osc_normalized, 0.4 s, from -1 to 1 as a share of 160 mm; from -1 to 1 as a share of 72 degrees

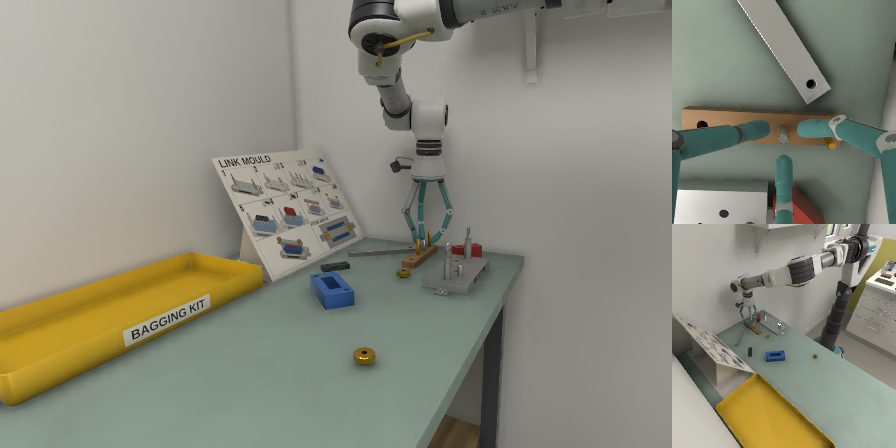R -171 -729 50, -1 -5 -100, -98 19 0, 28, tips 0 -20 200, 17 10 200, -18 11 200. Base. Camera 626 -147 309, -64 -73 -22, -75 66 -4

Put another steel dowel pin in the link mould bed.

[-0.003, -0.008, -0.045, 0.017, -0.002, 0.005, 0.68, 0.000, 0.000, 0.000, 0.000, 0.000, 0.000, 0.000, 0.000, 0.000, 0.000, 0.000, 0.000]
